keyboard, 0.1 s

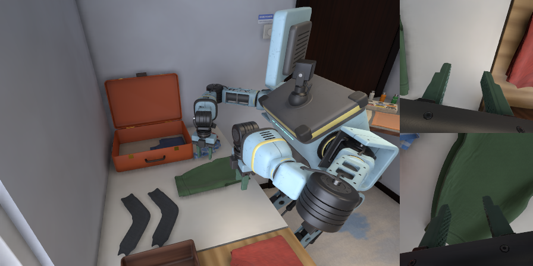R 1 664 915, 0 100 0, 94 0 -34, 46. L 133 577 628, -1 100 1, 20 1 -98, 44. Base. Camera 773, -2 50 86, 100 3 0

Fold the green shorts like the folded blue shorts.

B 7 -1 2.2
